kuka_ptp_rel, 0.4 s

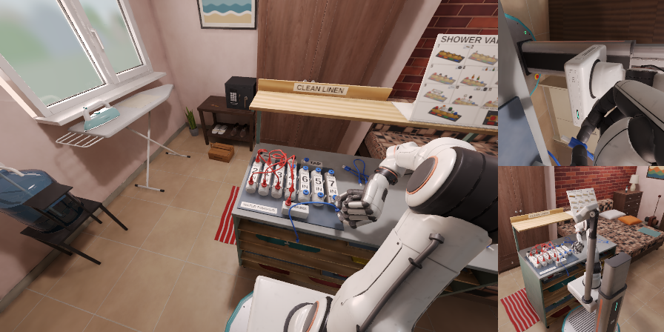R joints 25 24 98 -39 140 73, 431 -66 979, 1 75 -66, -99 -10 -13, 0, tips 25 52 154, 27 78 156, 9 64 88, -14 61 79, -31 59 72. Torso joints 470. Base. Head 14 43. Camera 22 175 1541, 71 17 -69, 23 -97 0

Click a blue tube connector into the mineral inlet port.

PTP_REL {A1 -4.73, A2 9.05, A3 -9.33, A4 7.71, A5 7.47, A6 9.51}
GRIP(0.2)
